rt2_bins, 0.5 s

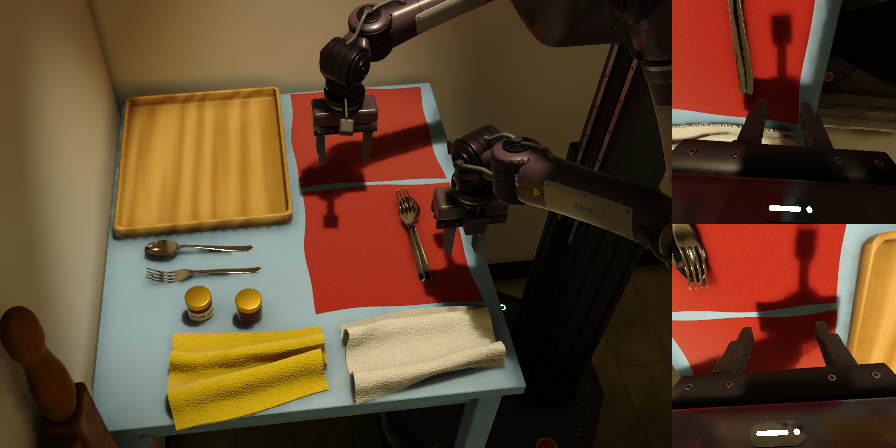R 331 -154 82, 0 0 -100, 100 0 0, 70. L 162 76 76, 0 0 -100, -100 0 0, 37. Base. Camera 464 841 1039, -8 -65 -75, -99 12 0

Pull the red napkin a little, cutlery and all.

0 55 155 122 128 128 128 159 126 126 114 128 128 128 184 128 128 128
